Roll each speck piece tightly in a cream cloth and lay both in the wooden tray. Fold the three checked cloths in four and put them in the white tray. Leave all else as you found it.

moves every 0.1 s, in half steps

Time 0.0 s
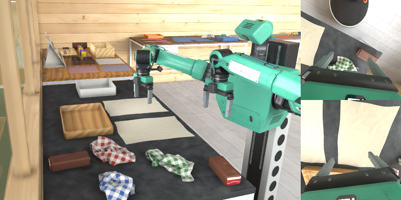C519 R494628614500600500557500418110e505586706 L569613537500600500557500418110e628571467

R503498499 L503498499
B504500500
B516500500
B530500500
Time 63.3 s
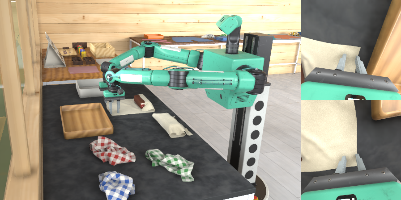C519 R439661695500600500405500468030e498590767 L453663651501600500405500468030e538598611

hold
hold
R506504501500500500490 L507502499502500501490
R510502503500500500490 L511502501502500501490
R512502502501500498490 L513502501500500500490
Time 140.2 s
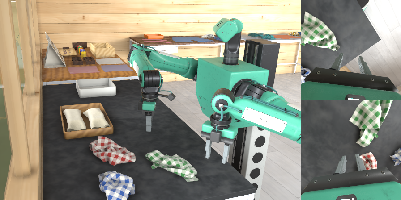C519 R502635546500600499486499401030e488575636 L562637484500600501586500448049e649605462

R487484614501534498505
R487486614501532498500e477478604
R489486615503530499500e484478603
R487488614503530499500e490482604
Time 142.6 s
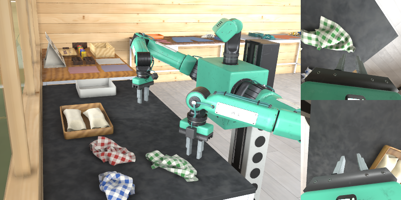C519 R494630614501600501434501425038e487570706 L541639494501600500579499438031e629595457

L408514550502514501497
L410518546501512503500
L416520545501510503500
L424522542499508502500
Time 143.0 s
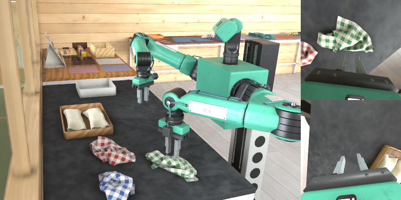C519 R494630614500600501434501425038e487569706 L525643502501600500574500433028e606588458

L431524537
L440530530e427488516
L449536526
L460536523
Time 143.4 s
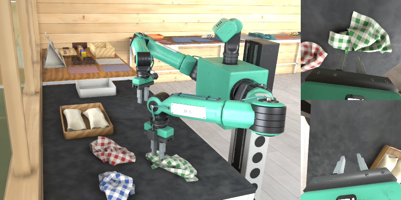C519 R494630614501600500434501425038e487570706 L510651509500600500573499431028e591585461

L470534517
L481524510
L492514507
L498506503
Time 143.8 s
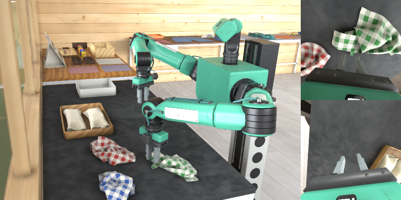C519 R494630614501600500434501425038e487570707 L506656511500600500573500431028e585587462

hold
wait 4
L503496499
hold
hold
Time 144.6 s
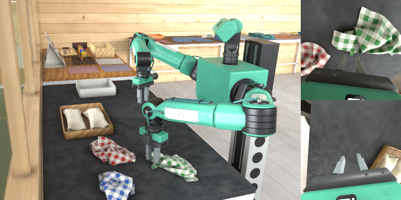C519 R494630614501600500434501425038e487570707 L507656511500600500573500431028e585587462

hold
L503502499
L504504497
L505508496
L505512496
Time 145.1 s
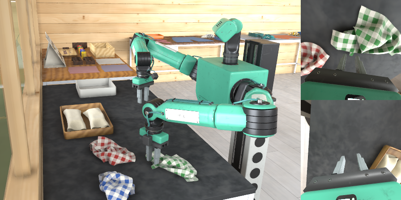C519 R494630614501600500434501425038e487570707 L507657510500600500573500431028e586588462

L504518497
L500520500
L502520501
L502518501
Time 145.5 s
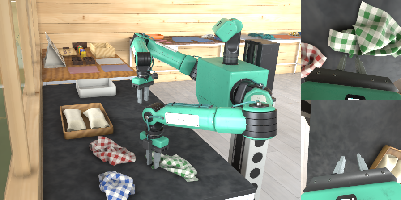C519 R494630614501600500434501425038e487570707 L507661509500600500573500431028e586590462

L502512501
L501508503
hold
hold
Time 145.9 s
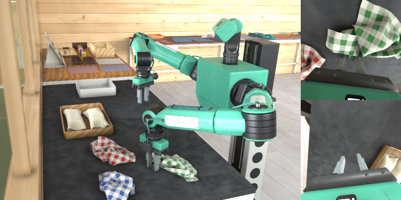C519 R494630614501600500434501425038e487570707 L507663509500600499573500431028e585590462

L502500501502500501495
hold
hold
hold
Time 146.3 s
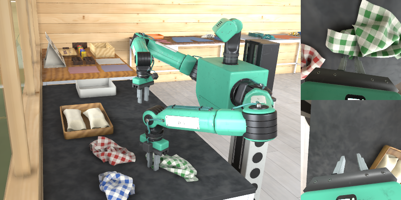C519 R494630614501600500434501425038e487570707 L507663509500600500573500431023e586591462

L501500503500500500494
hold
L501500503500500500492
hold
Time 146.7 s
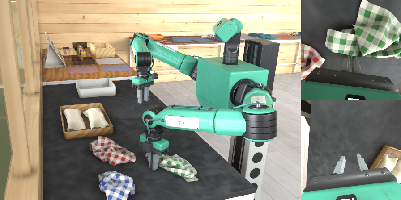C519 R494630614501600500434501425038e487570706 L507663509500600500573500431009e585591462

L501500503500500500497
hold
L501500503500500500505
L501500503500500500495
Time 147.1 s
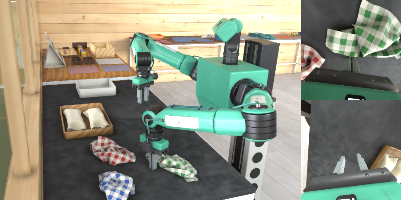C519 R494630614501600500434501425038e487570706 L507663509500600500573500431003e585591462

hold
hold
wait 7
L500494500
L500484500
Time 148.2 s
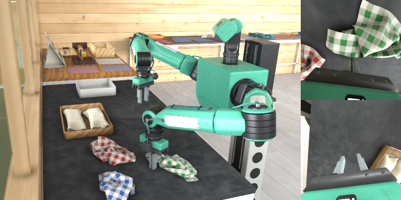C519 R494630614501600500434501425038e487570707 L507663509500600500573500431002e585590462

L500468500e498484503
L500452500
L501434503
L504424505499500502500
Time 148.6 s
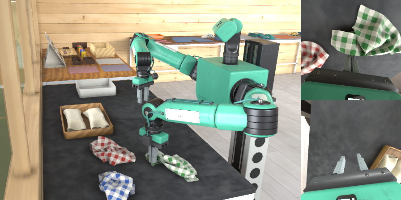C519 R494630614501600500434501425038e487569707 L507654509500600500573500431002e586587462

L510412515497504505500
L517408528498508508500e514464503
L522404539496510511500e513460505
L524404543495512513500e512462507
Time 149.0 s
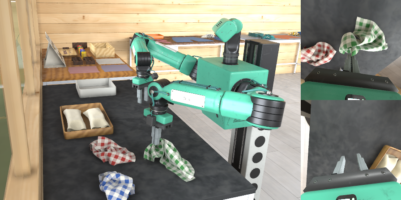C519 R494630614501600500434501425038e487569707 L509636514494600498569503428002e590580463

L522404547494514515500e509462509
L519404547493514517500
L514402549491514516500
L508400548491514516500
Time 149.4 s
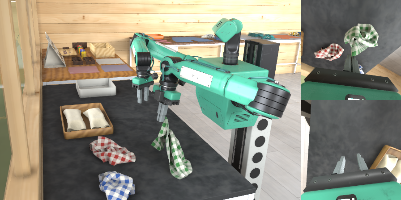C519 R494630614501600500434501425038e487570707 L513616523482598494561506421002e591572465

L503402548491514516500e487450523
L502402549491514516500e488446525
L501402551491514516500e485444531
L500402553489516517500
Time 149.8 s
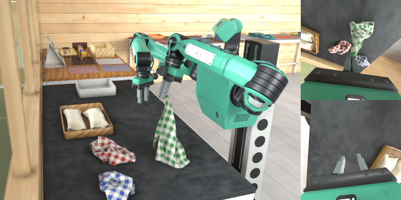C519 R494630614501600500434501425038e487570706 L513595533471595490552507415002e589561470

L497404555488516518500
L494404556488516518500
L491404557486516517500e482442545
L491406557486516517500
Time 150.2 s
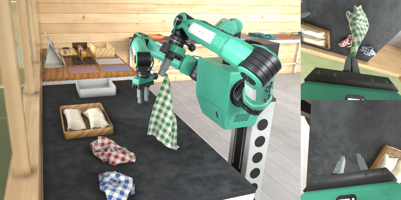C519 R494630614501600500434501425038e487570706 L511575544458589486542505409002e585549478

L489414556486514517500
L489424549489512517500
L490446534491508511500
L495464522493506508500
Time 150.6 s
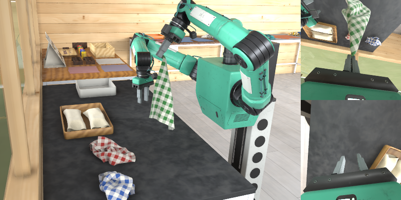C519 R494630614501600500434501425038e487570706 L509560554447583482534501406002e582540487

L499484511
hold
hold
hold
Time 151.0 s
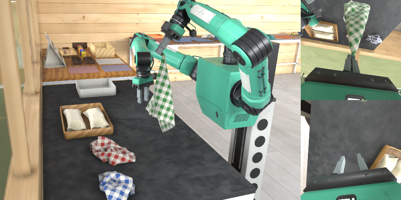C519 R494630614501600500434501425038e487570706 L508558556446582482532500405002e582539488

hold
hold
L503500499
hold
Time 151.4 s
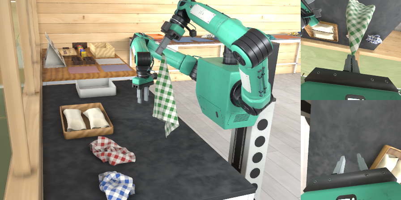C519 R494630614501600500434501425038e487570706 L508558556446582482532500405002e582539488

hold
hold
hold
hold
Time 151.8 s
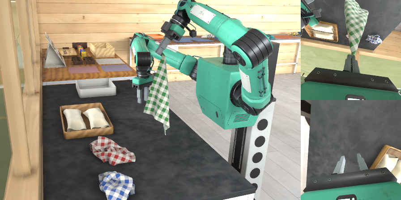C519 R494630614501600500434501425038e487570707 L508558556446582482532500405002e582539488

hold
hold
hold
hold
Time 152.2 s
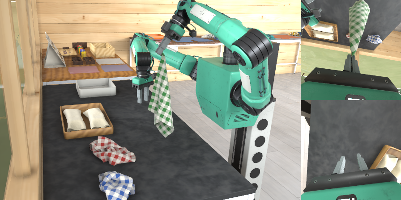C519 R494630614501600500434501425038e487570707 L508558556446582482532500405002e582539488

hold
hold
hold
hold
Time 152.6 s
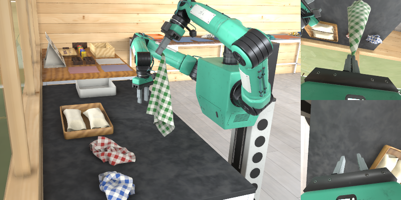C519 R494630614501600500434501425038e487570706 L508558556446582482532500405002e582539488

hold
hold
hold
hold
